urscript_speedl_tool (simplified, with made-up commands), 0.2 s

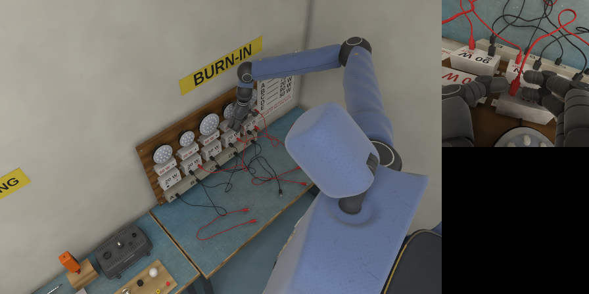R 1 1148 1213, -13 98 18, -59 7 -81, 21, tips 0 -23 159, 15 21 160, -15 21 160. Base. Camera 1424, -6 73 68, 100 8 0

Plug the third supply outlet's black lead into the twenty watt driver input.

speedl(in_tool([0.001, 0.002, 0.002, 0.00, 0.00, 0.00]), a=5)
rq_move(212)
set_thumb([0.000, 0.005, 0.000])
set_index([0.000, -0.005, -0.001])
set_middle([0.000, -0.006, 0.003])
set_base([0.000, 0.000, 0.00])
